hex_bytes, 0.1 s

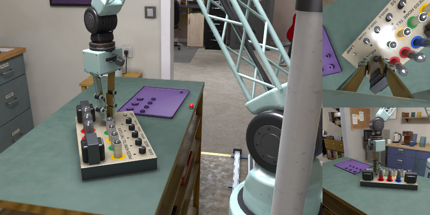R -206 502 1229, 0 100 0, -61 0 -80, 28. Base. Camera 595, 0 37 93, 100 1 0

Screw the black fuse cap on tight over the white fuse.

7FF7FE8047FF7FF7CACB7800800800
